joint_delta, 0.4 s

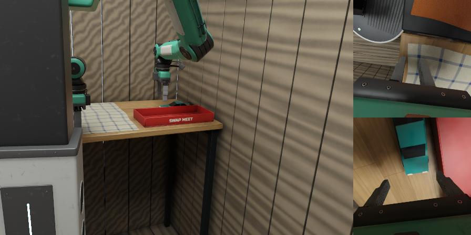R joints 37 29 -33 59 41 -84 -86, 664 -386 74, -1 0 -100, -100 -10 1, 100. L joints 40 14 -95 97 40 -81 11, 347 -35 32, -1 -1 -100, 98 21 -1, 28. Torso joints 871. Base. Camera -715 -153 373, 94 -21 -28, -20 -98 5

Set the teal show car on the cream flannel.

R500516508488511506476493 B500500500
